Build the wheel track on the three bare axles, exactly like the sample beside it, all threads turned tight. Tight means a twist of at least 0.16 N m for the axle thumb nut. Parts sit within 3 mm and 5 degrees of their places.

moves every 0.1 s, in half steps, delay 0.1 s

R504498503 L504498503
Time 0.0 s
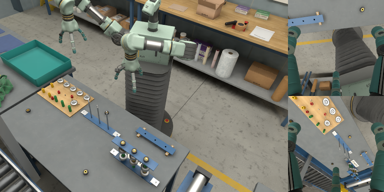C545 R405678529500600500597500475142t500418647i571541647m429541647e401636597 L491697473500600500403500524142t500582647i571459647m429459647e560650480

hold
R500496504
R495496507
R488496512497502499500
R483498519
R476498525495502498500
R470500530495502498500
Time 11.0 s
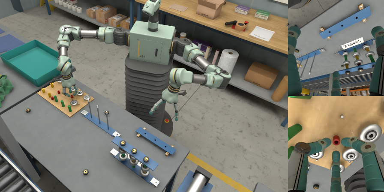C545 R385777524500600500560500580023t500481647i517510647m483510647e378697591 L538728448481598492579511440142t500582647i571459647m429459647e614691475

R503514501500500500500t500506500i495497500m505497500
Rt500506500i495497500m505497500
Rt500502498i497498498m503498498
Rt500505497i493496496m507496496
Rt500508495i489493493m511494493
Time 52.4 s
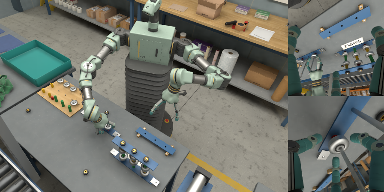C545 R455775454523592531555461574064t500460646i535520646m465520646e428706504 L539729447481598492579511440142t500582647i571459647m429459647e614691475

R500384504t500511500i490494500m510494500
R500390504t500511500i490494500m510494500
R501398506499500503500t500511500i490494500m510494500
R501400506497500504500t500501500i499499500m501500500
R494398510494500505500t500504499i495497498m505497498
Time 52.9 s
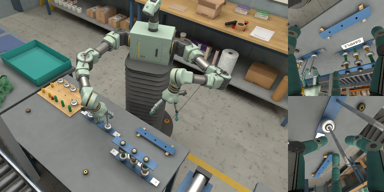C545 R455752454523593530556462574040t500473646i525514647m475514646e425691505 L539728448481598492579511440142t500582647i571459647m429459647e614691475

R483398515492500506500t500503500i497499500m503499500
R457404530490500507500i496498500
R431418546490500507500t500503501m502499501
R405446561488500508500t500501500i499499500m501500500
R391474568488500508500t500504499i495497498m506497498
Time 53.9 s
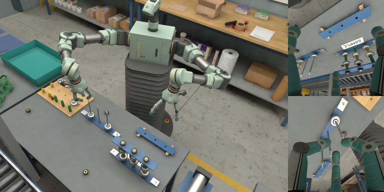C545 R421733474511598514559483579026t500479646i518510646m482510646e397675532 L539728448481598492579511440142t500582647i571459647m429459647e614691475

R403564562487500511500
R407570560489500510500
R410574557489500510500
R417580553488500508500
R425584547490500507500
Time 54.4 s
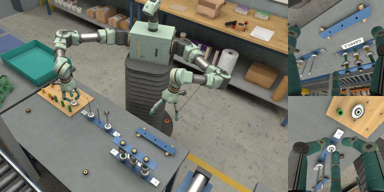C545 R399749487504600505560494580028t500478647i519511646m481511646e385684552 L539728448481598492579511440142t500582647i571459647m429459647e613691475

R448578536492500506500
R470562521
R489538510497500504500
hold
hold
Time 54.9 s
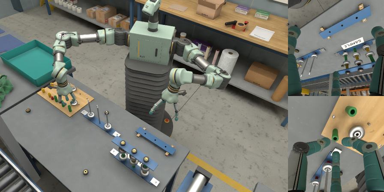C545 R389764492500600500560500580028t500478647i519511646m481511646e381692561 L538728448481598492579511440142t500582647i571459647m429459647e613691475

hold
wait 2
R503496501
R504496498
hold
hold
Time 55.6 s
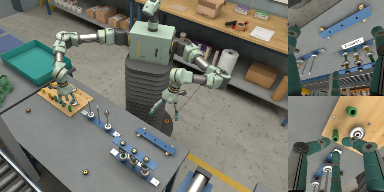C545 R389764492500600500560500580028t500478647i519511646m481511646e381692561 L538728448481598492579511440142t500582647i571459647m429459647e613691475

R503496501
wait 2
R503516501
R503536501t500505500i497499501m503498501
R504554503m504498501
R501552502t500506500i496498500m504498500
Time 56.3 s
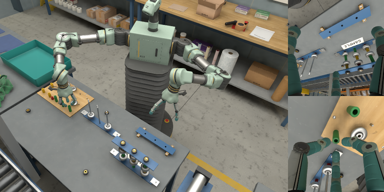C545 R390768492500600500560500580026t500480647i519511647m482511647e381693561 L539728448481598492579511440142t500582647i571459647m429459647e613691475

R501534502t500506500i495497500m506497500
R503514501t500505500i495497500m506497500
Rt500506500i495497500m505497500
Rt500502499i498499499m502498499
Rt500505497i494497496m506496496
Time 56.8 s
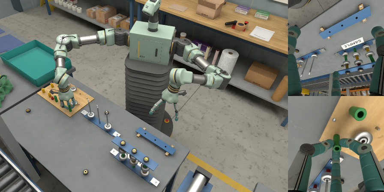C545 R390774492500600500560500580014t500487648i514508648m487508648e382696560 L539728448481598492579511440142t500582647i571459647m429459647e613691475

Rt500508495i490494493m511494493
Rt500509495i488493493m512493493
R501494502
R502480504m511494494
R505462502
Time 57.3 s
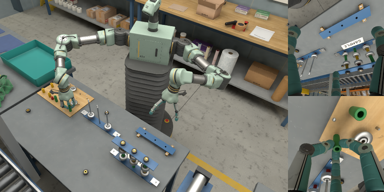C545 R389774492500600500560500580012t500488646i513508646m488507647e382696560 L538728448481598492579511440142t500582647i571459647m429459647e613691475

R517438494
R531420487
R548404479
R558396477
R563392474
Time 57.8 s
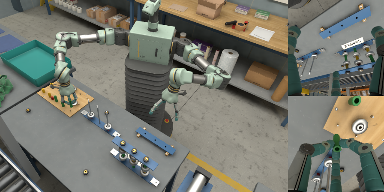C545 R395759489500600500560500580012t500488646i513508646m488507647e382691559 L538728448481598492579511440142t500582647i571459647m429459647e613691475

R563392474
R565392473
R568396471
R576404468m512495494e535442443
R585416464
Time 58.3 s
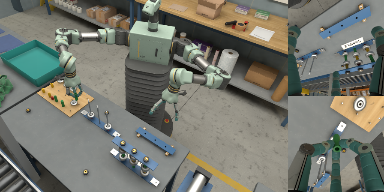C545 R411734482500600500560500580012t500488646i513508646m488507647e387678549 L538728448481598492579511440142t500582647i571459647m429459647e613691475

R595436458
R604454454
R608474452
R604488454
R588498462
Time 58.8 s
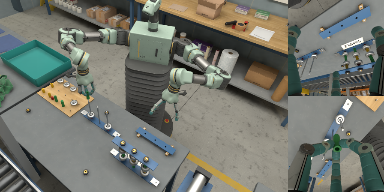C545 R431724473500600500560500580012t500488646i513508646m488507647e396671536 L539728448481598492579511440142t500582647i571459647m429459647e613691475

R567500472
R538500486
R516498497
R503496501
hold
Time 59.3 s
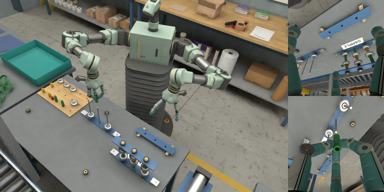C545 R442724468500600500560500580012t500488646i513508646m488507647e403671526 L539728448481598492579511440142t500582647i571459647m429459647e613691475

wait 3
R499498503
hold
R497498504
hold
hold
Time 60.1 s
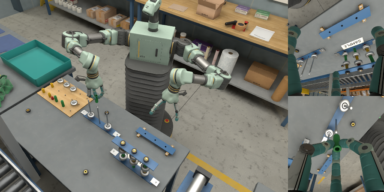C545 R442724468500600500560500580012t500488646i513508646m488507647e403671526 L539728448481598492579511440142t500582647i571459647m429459647e613691475

hold
R501516502
R501534502
R501544502
R501538502
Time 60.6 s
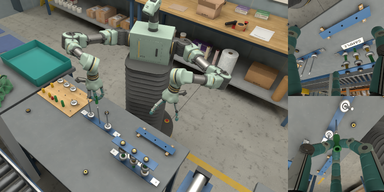C545 R442728468500600500560500580012t500488646i513508646m488507647e403672526 L539728448481598492579511440142t500582647i571459647m429459647e613691475

R502538504
R500546504
R500564504
R499578503501500497500
R499582498513500489500
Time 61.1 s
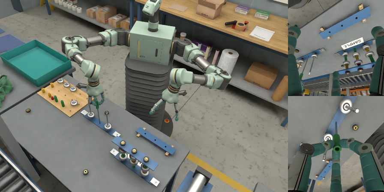C545 R442740468500600500560500580012t500488646i513508646m488507647e401679526 L539728448481598492579511440142t500582647i571459647m429459647e613691475

R496574497526500481500
R496568495534500475500
R496564495537500471500
R497566495537500471500
R496566495535500472500t500507497i489493494m512495493
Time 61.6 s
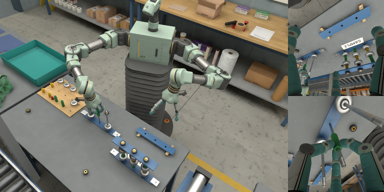C545 R441756467516596521558473577012t500488645i514508647m488507647e404690521 L539728447481598492579511440142t500582647i571459647m429459647e613691475

R497572499525500479500
R498578501516500488500
R499572503t500504498m512493493
R502558504t500503499i491494495m510495495
R502534504t500501500i497498499m503498499
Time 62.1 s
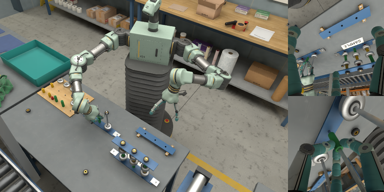C545 R441773466527589537554454571012t500489645i515509647m488508647e413702513 L539728447481598492579511440142t500582647i571459647m429459647e614691475

Rt500499500i501500500m499501500
Rt500498500i502501500m498501500
Rt500496500i502501500m497502500
Rt500495500i503502499m496502499
Rt500492501i504502499m494502500
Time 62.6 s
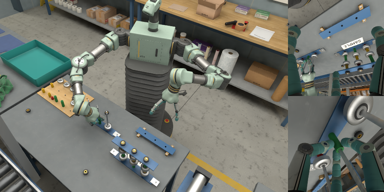C545 R441776466527589536554455571018t500486645i517511648m486510647e414704513 L539728448481598492579511440142t500582647i571459647m429459647e614691475

Rt500493501i502501499
Rt500495501
hold
hold
Rt500499500
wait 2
R500478504
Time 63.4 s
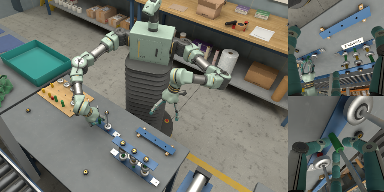C545 R441776466527589536554455571029t500478646i520512647m481512647e414704513 L539728448481598492579511440142t500582647i571459647m429459647e614691475

R500454504
R499422503
R502402504t500495500i504502500m496502499
R502394504499498498500t500487500i511506500m489506499
R502394504497496499500t500485500i513507500m487507500
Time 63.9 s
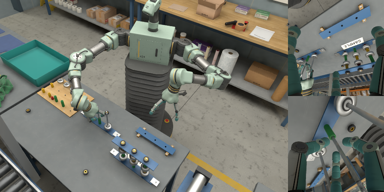C545 R441763466527589536554455571033t500475646i521513646m479512646e412698514 L539728448481598492579511440142t500582647i571459647m429459647e614691475

R500398504496492500500
R498398505492488502500
R485398519487484502500
R467402534485480501500
R441434557483476502500
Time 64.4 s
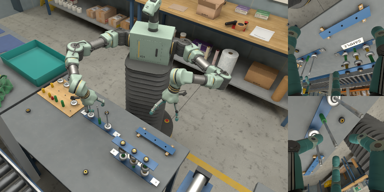C545 R440740468524592533548460578059t500462646i533519647m468519647e410683516 L539729447481598492579511440142t500582647i571459647m429459647e614691475

R422474573481474502500
R411516583480474505500
R408536582480474505500
R412550580481474507500
R416556578481472507500
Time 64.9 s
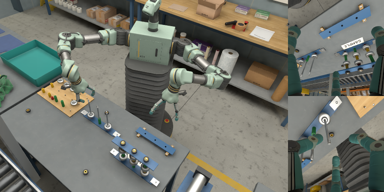C545 R422739483516596522532474591060t500462646i533519647m467519647e394678536 L539728448481598492579511440142t500582647i571459647m429459647e614691475

R421562576479474508500
R422566573479474508500
R424570572480476510500
R426574571483476510500
R433580563483478510500
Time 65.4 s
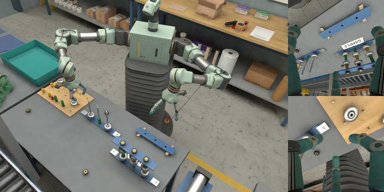C545 R401756501506600508512491599060t500462646i533519647m467519647e381688564 L539728448481598492579511440142t500582647i571459647m429459647e613691475

R440582555485482510500
R459576540488486508500
R476560525492490506500
R494536510
hold
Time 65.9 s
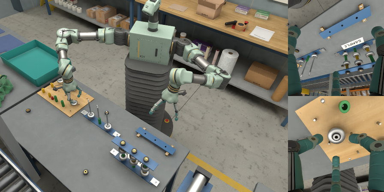C545 R392771508500600500502500600060t500462646i533519647m467519647e379694575 L538728448481598492579511440142t500582647i571459647m429459647e613691475

hold
hold
hold
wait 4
R503516501
R503536501t500503500i496498500m504498500
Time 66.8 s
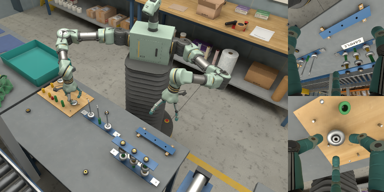C545 R392772508500600500502500600060t500462646i533519647m467519647e379695575 L538728448481598492579511440142t500582647i571459647m429459647e613691475

R504554503t500504500
R504554503t500504500i496497500m504497500
R503536501t500504500i496497500m504497500
Rt500504500i496497500m504497500
Rt500504500i496498500m505498500
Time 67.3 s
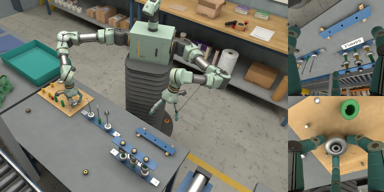C545 R392782508500600500502500600049t500467646i528516647m472516647e379698573 L538728448481598492579511440142t500582647i571459647m429459647e613691475

Rt500504500i500501500m501500500
Rt500501500i497499499m504499499
Rt500504498i492496497m508496497
Rt500507497i487492495m512493495
R501494502
R503480501
R506460499500502500500i489494496
